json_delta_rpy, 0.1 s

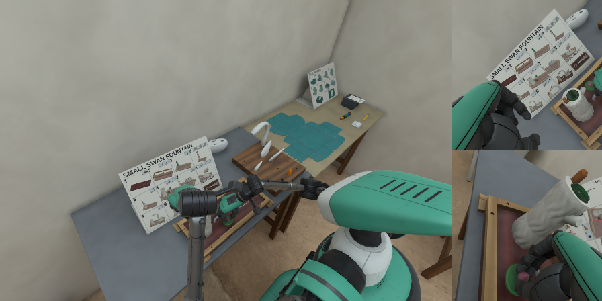R 491 125 21, 0 0 -100, 52 85 0, 7, tips 15 34 125, 24 56 125, 6 57 126, -10 43 56, -21 40 52. L 459 322 322, 0 0 -100, -97 25 -1, 12, tips 15 -28 124, 15 -66 126, 7 -43 74, -10 -40 66, -21 -39 60. Base. Camera 151 506 889, 52 -53 -67, -68 -73 4

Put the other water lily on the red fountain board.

{"right": {"position": {"x": -0.3, "y": 0.7, "z": -1.5}, "rotation": {"roll": -0.4, "pitch": -0.3, "yaw": 0.0}, "grip": 0.00}, "left": {"grip": 0.13}}
